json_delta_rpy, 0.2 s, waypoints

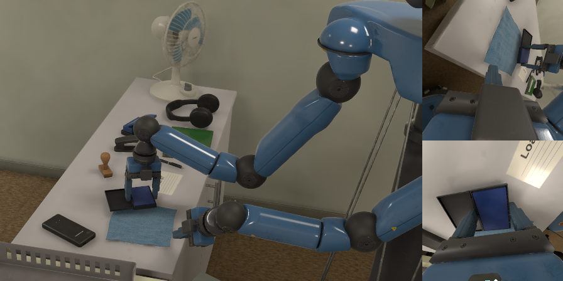R 386 -625 33, 4 -3 -100, -89 46 -4, 71. L 449 -389 55, 4 -74 -67, -41 -62 67, 0. Camera 1377 562 1068, -64 -60 -48, -71 70 7

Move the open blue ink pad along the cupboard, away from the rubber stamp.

{"right": {"position": {"x": 46.7, "y": 84.1, "z": -0.9}, "rotation": {"roll": 0.5, "pitch": 0.0, "yaw": 1.9}, "grip": 0.72}, "left": {"position": {"x": -0.1, "y": 0.0, "z": 0.0}}}
